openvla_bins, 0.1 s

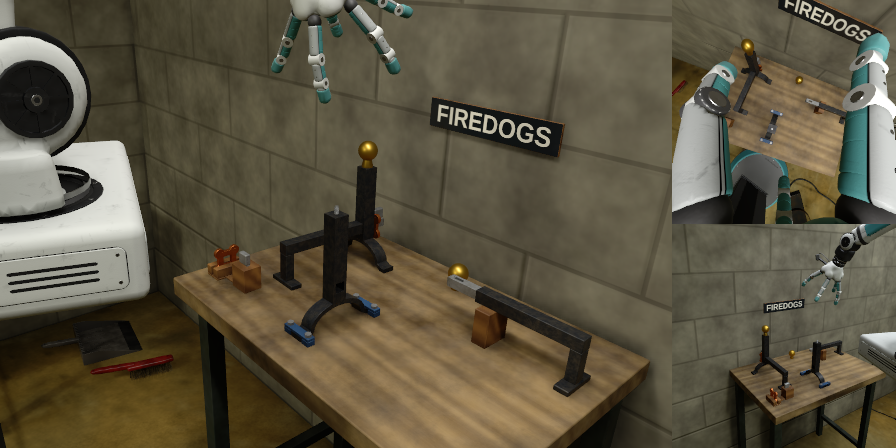R 18 -256 900, 33 64 70, 19 68 -71, 158, tips 0 -90 147, 108 -35 134, 53 73 147, -53 73 147, -108 -35 133. Base. Camera 582, 3 -92 -38

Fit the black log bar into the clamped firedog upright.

130 129 128 126 126 127 255 128 130 128 129 127 127 126 126 128 130 126 128 127 127 127 128 128 128
